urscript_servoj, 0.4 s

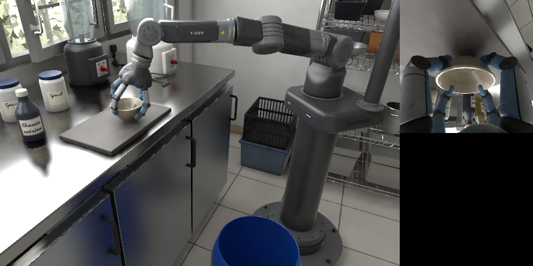R joints -16 72 -60 31 -121 -69 126, 788 9 884, 37 -2 -93, 69 67 26, 79, tips 0 -47 146, 45 0 146, 0 48 146, -50 -1 146. Camera 860 925 1297, -29 -82 -49, -95 33 1
servoj([-0.2720, 1.2647, -1.0450, 0.5456, -2.1161, -1.2090, 2.2033])
rq_move(121)
set_thumb([0.000, -0.047, 0.146])
set_index([0.045, 0.000, 0.146])
set_middle([0.000, 0.048, 0.146])
set_ring([-0.050, -0.001, 0.146])

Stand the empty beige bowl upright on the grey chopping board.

servoj([-0.2743, 1.2718, -1.0433, 0.5520, -2.1135, -1.1985, 2.2002])
rq_move(146)
set_thumb([0.000, -0.037, 0.144])
set_index([0.028, 0.000, 0.142])
set_middle([0.001, 0.033, 0.143])
set_ring([-0.036, -0.002, 0.144])
